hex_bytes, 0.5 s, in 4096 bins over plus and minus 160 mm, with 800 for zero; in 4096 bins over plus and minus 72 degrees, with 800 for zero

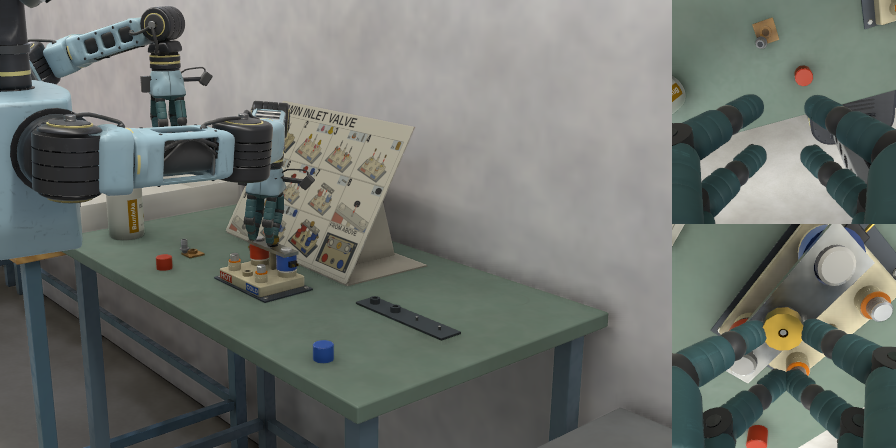R -142 487 1676, -9 100 1, -18 0 -98, 18, tips 18 -17 130, 19 17 131, -19 6 131, -19 -4 131. L -333 322 1804, 0 100 0, 35 0 -94, 24, tips 19 20 131, 19 -20 131, -19 -19 131, -19 19 131. Base. Camera 1354, 0 27 96, 100 1 0

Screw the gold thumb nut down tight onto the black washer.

85E7417FA88C808E12F85800800800800800800800800800800800800800800800800800800C93800800800800800800800800800800800800800800800
